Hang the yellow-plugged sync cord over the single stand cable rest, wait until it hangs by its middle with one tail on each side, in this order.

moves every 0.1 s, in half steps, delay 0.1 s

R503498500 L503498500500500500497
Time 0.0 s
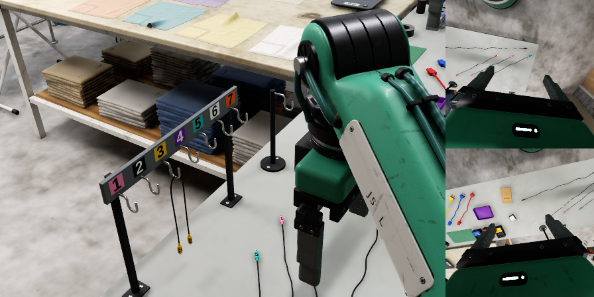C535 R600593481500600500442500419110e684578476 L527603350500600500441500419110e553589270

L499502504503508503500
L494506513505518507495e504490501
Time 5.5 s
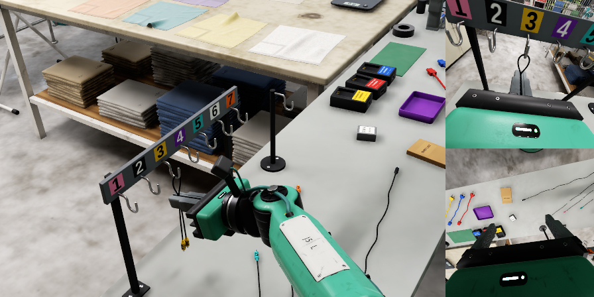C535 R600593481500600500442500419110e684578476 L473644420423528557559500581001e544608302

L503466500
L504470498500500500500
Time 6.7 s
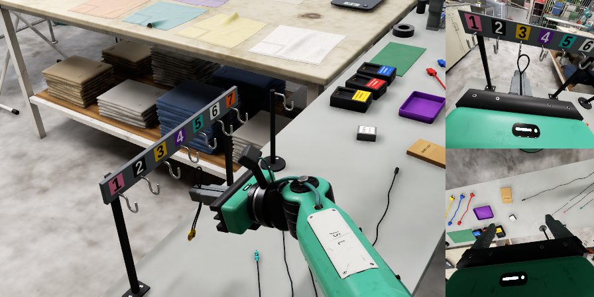C535 R600593481500600500442500419110e684578476 L485637416422527556559500581001e545603296

L545508545
L549508556
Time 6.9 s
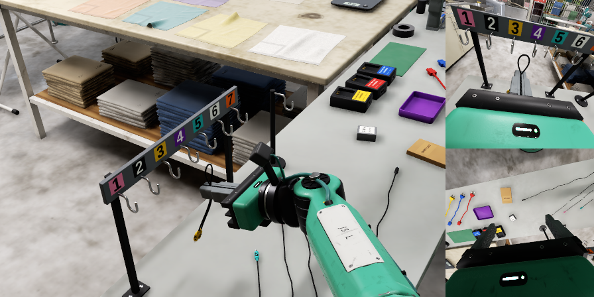C535 R600593481500600500442500419110e684578476 L490638420422527556559500581001e545603300

L555508567
L561510575
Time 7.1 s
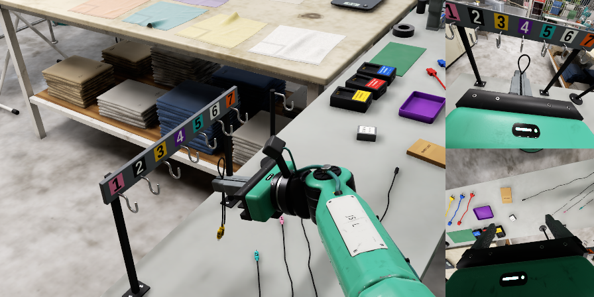C535 R600593481500600500442500419110e684578476 L496639429422527556559500581001e545604307

L563512580e517502587
L562512581
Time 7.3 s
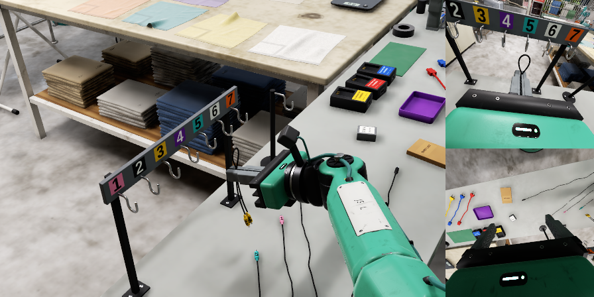C535 R600593481500600500442500419110e684578476 L503641438422528556559500581001e547604316

L562510581
L560512580
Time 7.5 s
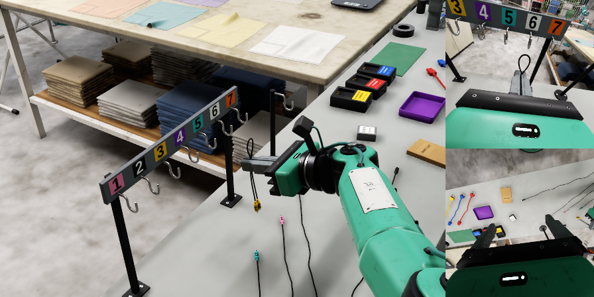C535 R600593481500600500442500419110e684578476 L508642445422527556559501581001e550605326

L560512580
L559512578
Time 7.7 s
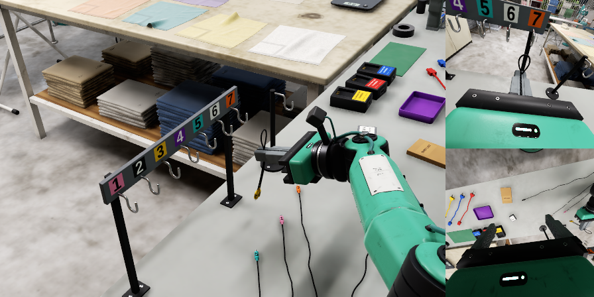C535 R600593481500600500442500419110e684578476 L515644454422528556558501581001e553607335

L557512580e542518588
L556510581e549518586
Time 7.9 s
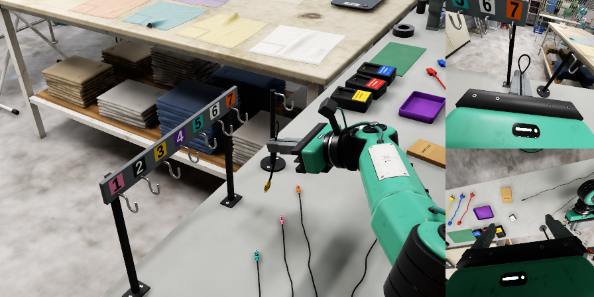C535 R600593482500600500442500419110e684578476 L521646464422528556558501581001e557608345

L551508575e549522578
L544510562
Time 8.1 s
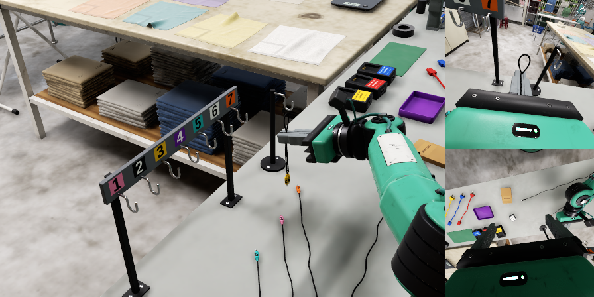C535 R600593482500600500442500419110e684578476 L527647473422528556559501581001e563610353

L534506552
L528504541
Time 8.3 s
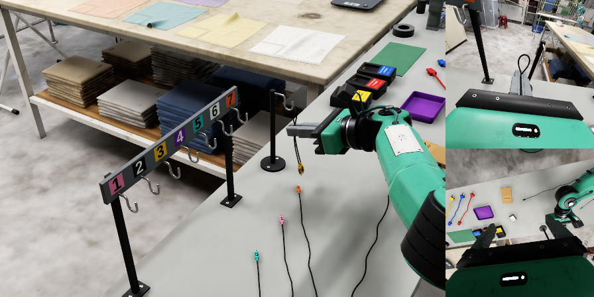C535 R600593482500600499442500419110e684578476 L531648480422528556558501581001e567613359

L522502530
L514502520
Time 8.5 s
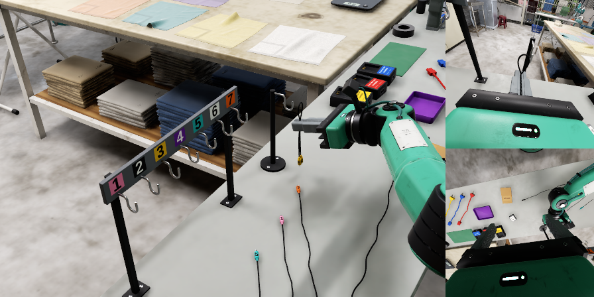C535 R600593482500600499442500419110e684578476 L534649484422528556558501581001e570614363

L508500509
hold
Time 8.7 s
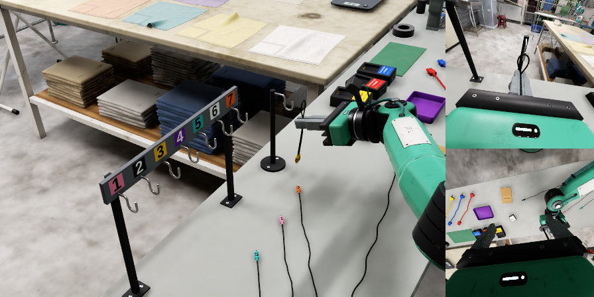C535 R600593482500600499442500419110e684578476 L535649487422527556559501581001e571615365

hold
hold
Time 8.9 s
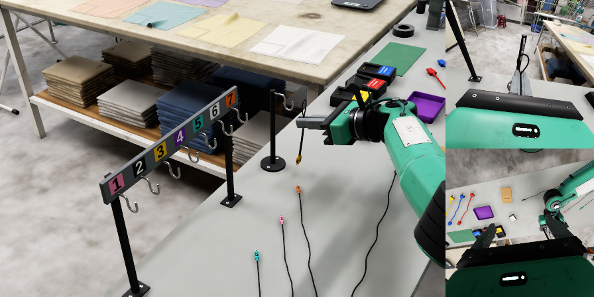C535 R600593482500600499442500419110e684578476 L536649487422527556559501581001e571615365

hold
hold
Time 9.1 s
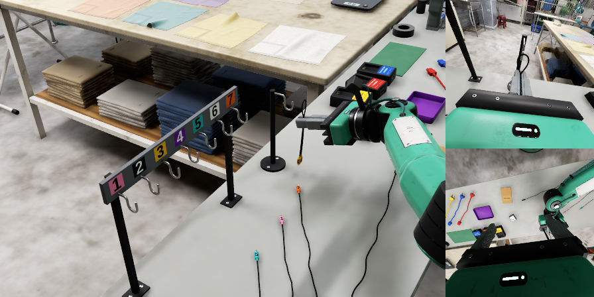C535 R600593482500600500442500419110e684578476 L535649487422527556559501581001e571615364

L498496496
hold
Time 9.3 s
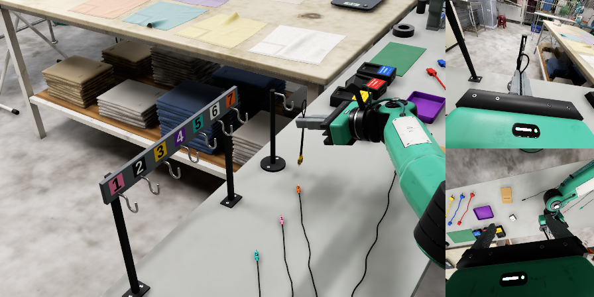C535 R600593482500600499442500419110e684578476 L535649487422527556559501581001e571615364

hold
hold
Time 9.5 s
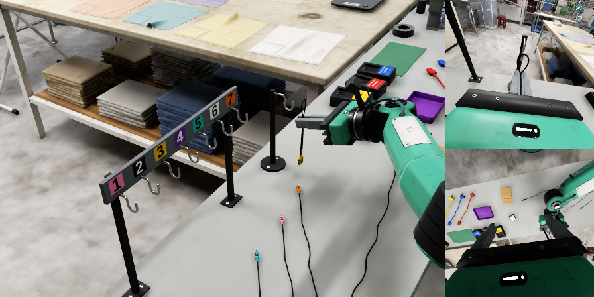C535 R600593482500600499442500419110e684578476 L535649487422527556559501581001e571615364

hold
L486500507
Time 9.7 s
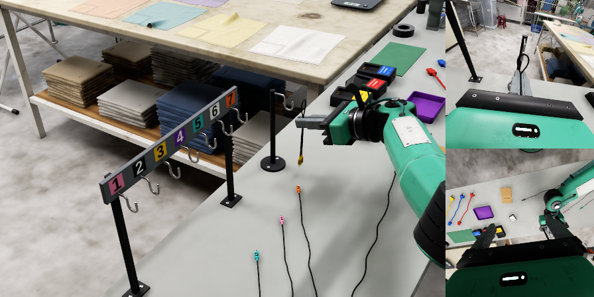C535 R600593482500600499442500419110e684578476 L535649487422527556559501581001e571615364

L471502515501502498500
L471502517
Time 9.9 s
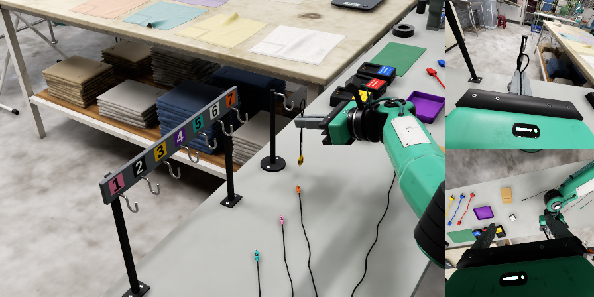C535 R600593482500600500442500419110e684578476 L532650489422528557559500581001e572617366

L475500516
L484498510
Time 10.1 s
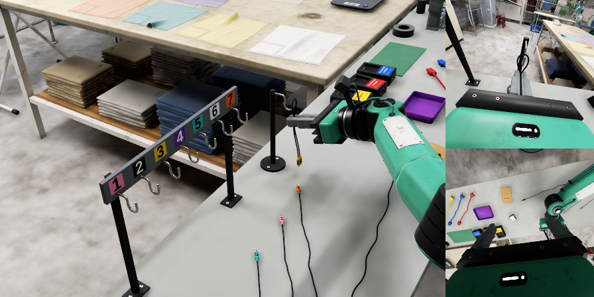C535 R600593482500600500442500419110e684578476 L529650491423528557559500581001e573618367

L490502502
L497510500
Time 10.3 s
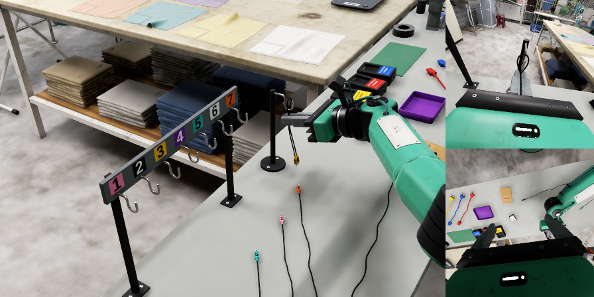C535 R600593482500600499442500419110e684578476 L528650492423528557559500581001e574619368

L500518497
L501518496
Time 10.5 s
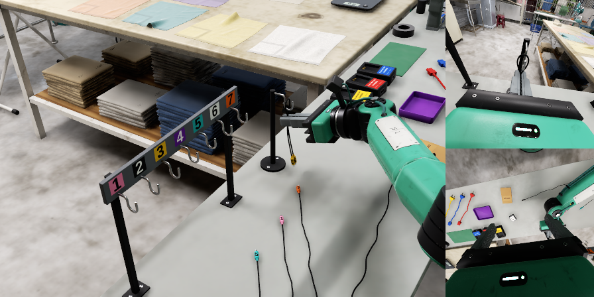C535 R600593482500600500442500419110e684578476 L528653492423528557559500580001e574621368

L501516493
L502516494
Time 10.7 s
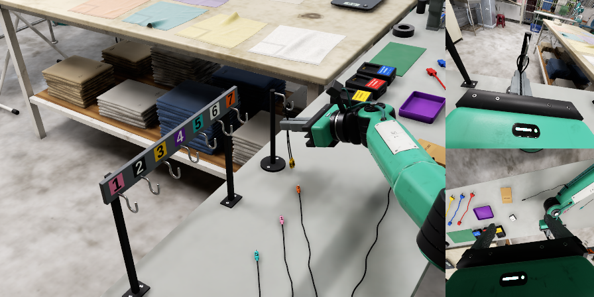C535 R600593482500600499442500419110e684578476 L528654492423528557559500580001e574622368

L501514496
hold
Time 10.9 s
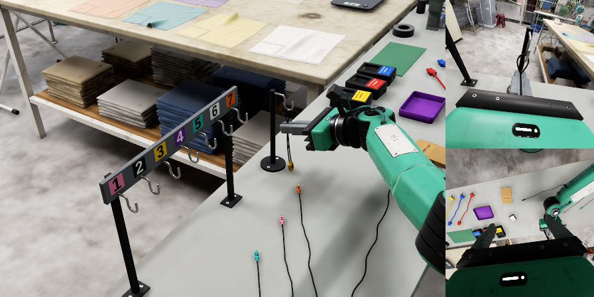C535 R600593482500600499442500419110e684578476 L528656491423528557559500580001e574623368

hold
L501498496
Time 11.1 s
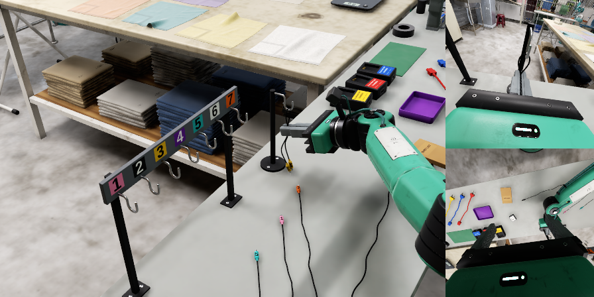C535 R600593482500600499442500419110e684578476 L528657491423528557559500580001e574623368

hold
hold
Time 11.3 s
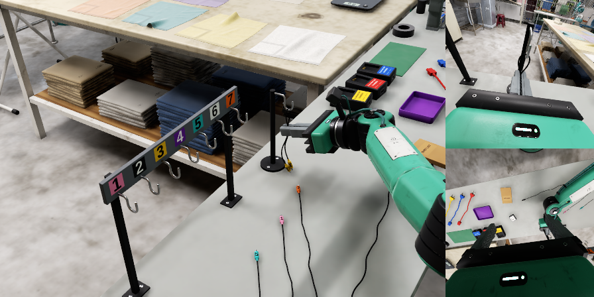C535 R600593482500600499442500419110e684578476 L528657491423528557559500580001e574623368

hold
L501498498500500500540
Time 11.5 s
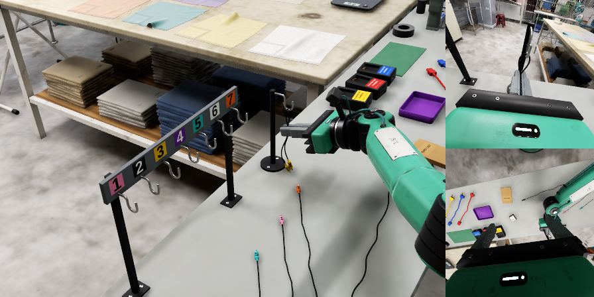C535 R600593482500600499442500419110e684578476 L528657491423528557559500580001e574623368

L501498498500500500540
L501496496500500500540
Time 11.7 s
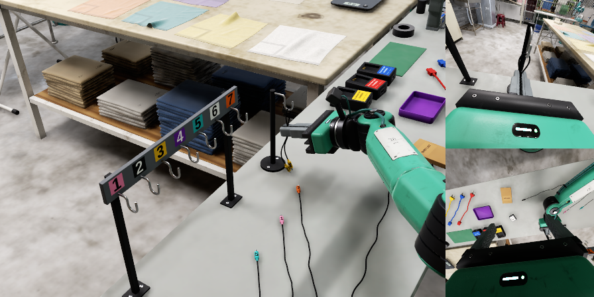C535 R600593482500600499442500419110e684578476 L528657492423528557559500580034e574623368

L501496496500500500526
Le506502508
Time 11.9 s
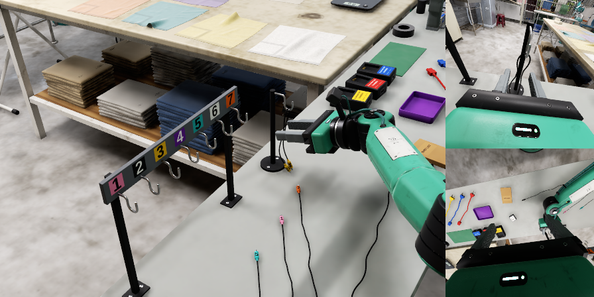C535 R600593482500600499442500419110e684578476 L528657491423528557559500580055e574623368

hold
hold
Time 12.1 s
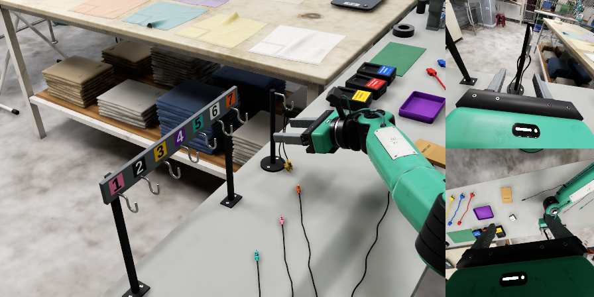C535 R600593482500600500442500419110e684578476 L528657491423528557559500581060e574622368

L509498489
L521498479
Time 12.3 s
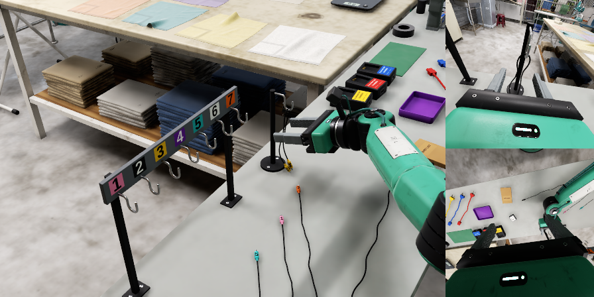C535 R600593482500600499442500419110e684578476 L528657491423528557559500581060e573622368

L535490469
L547482462
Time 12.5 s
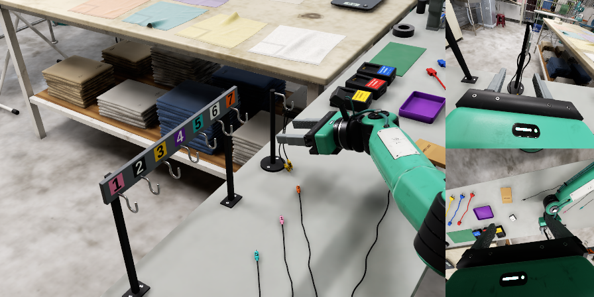C535 R600593482500600499442500419110e684578476 L531657489423528557559500580060e571620365

L551474460e485468481
L547472464e490466484
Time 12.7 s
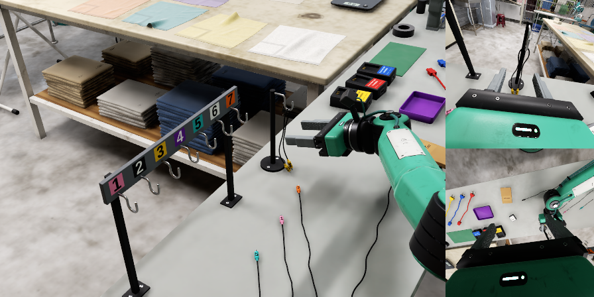C535 R600593482500600499442500419110e684578476 L537655485423528557559500580060e569616362

L535472472
L523474480
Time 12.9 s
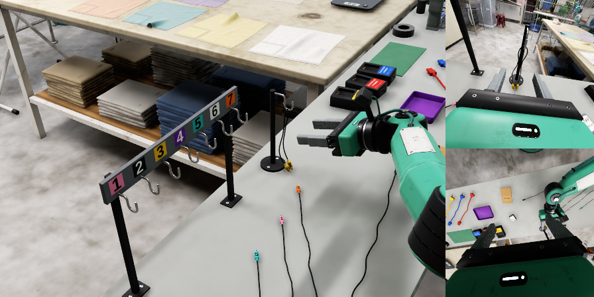C535 R600593482500600499442500419110e684578476 L542651481423528557559500580060e568612360

L513484488
L505492494
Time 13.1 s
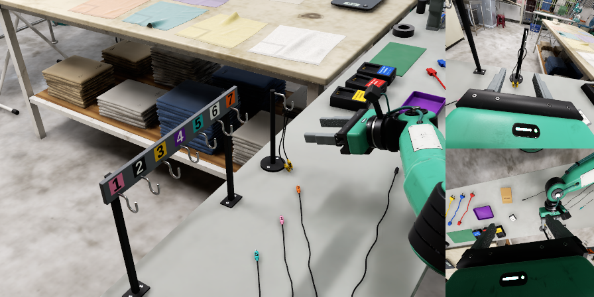C535 R600593482500600499442500419110e684578476 L544650480423528557559500580060e567611359

hold
hold
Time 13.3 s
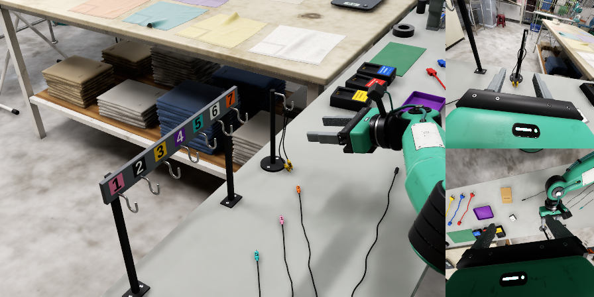C535 R600593482500600499442500419110e684578476 L544649479423528557559500580060e567611359

hold
hold
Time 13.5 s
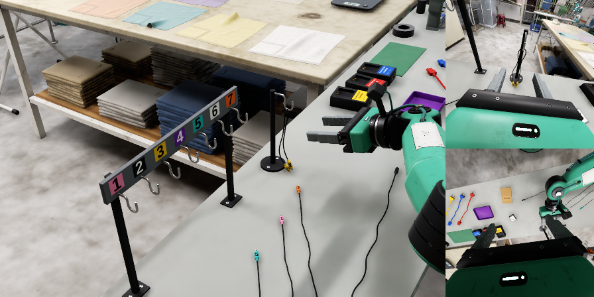C535 R600593482500600499442500419110e684578476 L544649479423528557559500580060e567611359

hold
hold
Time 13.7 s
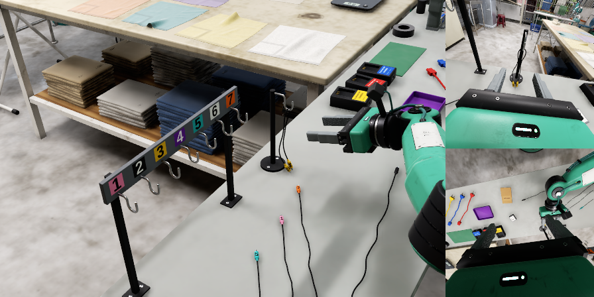C535 R600593482500600499442500419110e684578476 L544649479423528557559500581060e567611359

hold
hold
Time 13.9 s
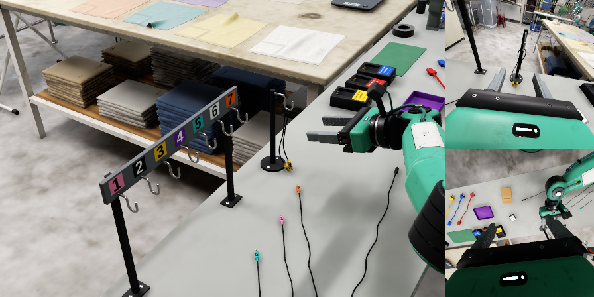C535 R600593482500600499442500419110e684578476 L544649479423528557559500580060e567611359

hold
hold
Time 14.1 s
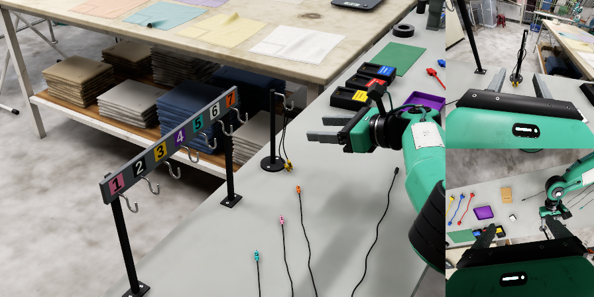C535 R600593482500600499442500419110e684578476 L544649479423528557559500580060e567611359

hold
hold
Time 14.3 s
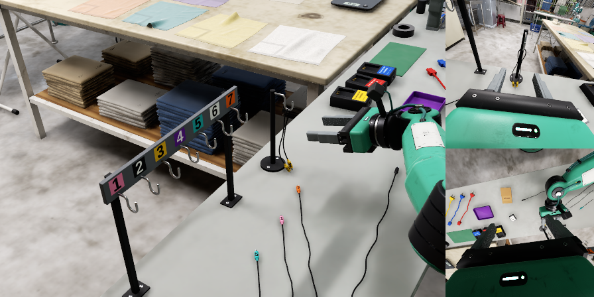C535 R600593482500600499442500419110e684578476 L544649479423528557559500580060e567611359

hold
hold
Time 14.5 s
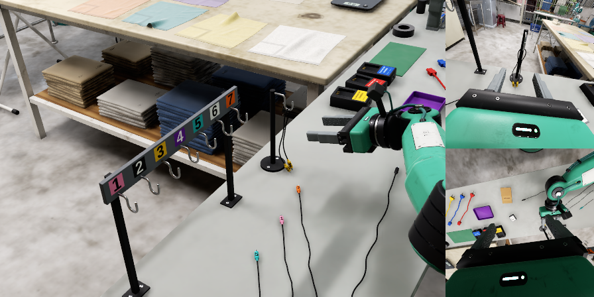C535 R600593482500600499442500419110e684578476 L544649479423528557559500580060e567611359

hold
hold
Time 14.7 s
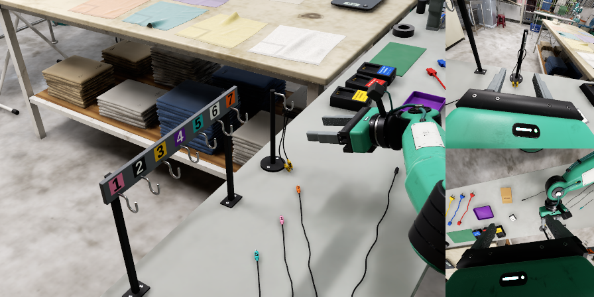C535 R600593482500600499442500419110e684578476 L544649479423528557559500580060e567611359

hold
hold
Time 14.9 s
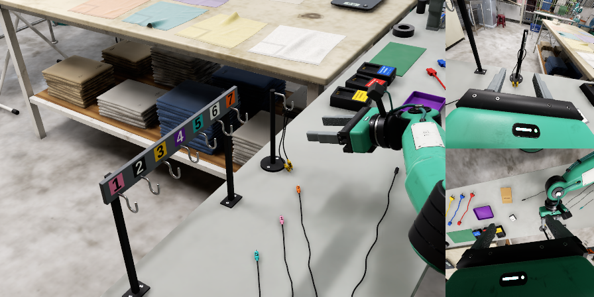C535 R600593482500600499442500419110e684578476 L544649479423528557559500580060e567611359

hold
hold
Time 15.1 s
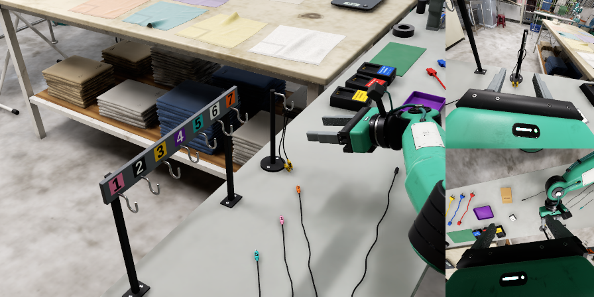C535 R600593482500600499442500419110e684578476 L544649479423528557559500580060e567611359

hold
hold
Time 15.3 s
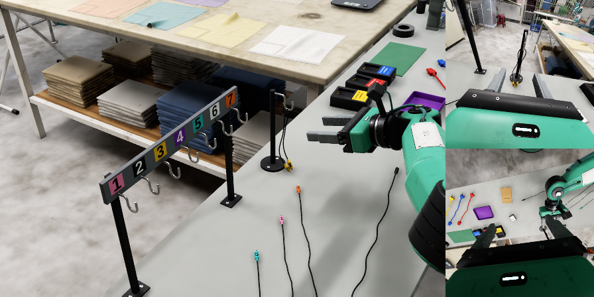C535 R600593482500600499442500419110e684578476 L544649479423528557559500580060e567611359

hold
hold
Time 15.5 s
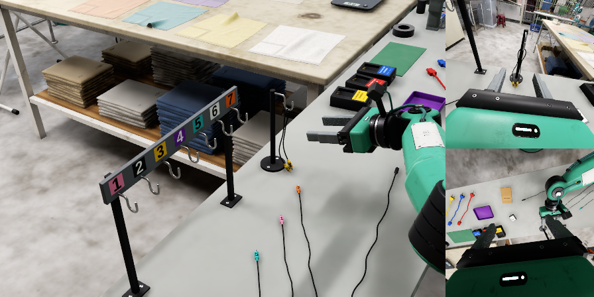C535 R600593482500600499442500419110e684578476 L544649479423528557559500580060e567611359

hold
hold
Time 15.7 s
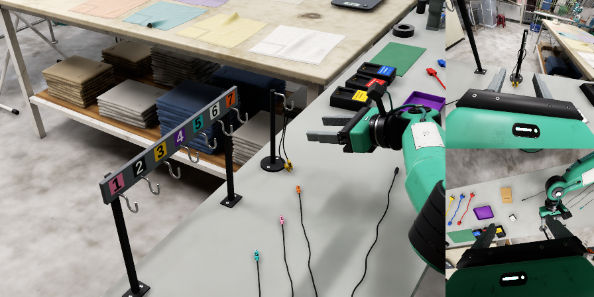C535 R600593482500600499442500419110e684578476 L544649479423528557559500580060e567611359

done
